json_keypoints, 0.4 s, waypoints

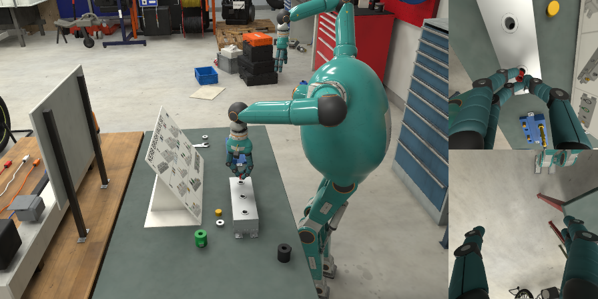R 324 -298 257, 0 0 -100, 0 100 0, 126, tips 0 -75 146, 12 74 147, -12 74 147. L 257 509 102, 1 0 -100, 98 17 1, 0, tips 0 7 146, 12 -15 148, -12 -5 147. Base. Camera -147 1553 830, 35 -80 -49, -92 -38 -4
{"right": {"points": [323.7, -298.1, 377.5, 323.7, -371.1, 257.4, 323.9, -225.0, 257.5], "thumb": [0.0, -74.9, 145.6], "index": [11.5, 73.6, 146.7], "middle": [-11.5, 73.6, 146.7]}, "left": {"points": [256.5, 508.7, 222.3, 267.0, 510.5, 102.4, 247.3, 507.0, 102.3], "thumb": [0.0, 7.1, 145.8], "index": [11.5, -14.7, 147.9], "middle": [-11.5, -4.8, 146.6]}, "base": [0.0, 0.0, 0.000]}

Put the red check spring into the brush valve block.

{"right": {"points": [323.7, -298.0, 377.5, 323.6, -371.0, 257.5, 323.8, -224.9, 257.5]}, "left": {"points": [265.9, 503.8, 210.6, 270.0, 508.1, 90.3, 250.3, 504.7, 91.2], "thumb": [0.0, 3.3, 144.3], "index": [11.5, -6.3, 145.0], "middle": [-11.5, -4.6, 146.1]}, "base": [-0.1, 0.1, 0.000]}
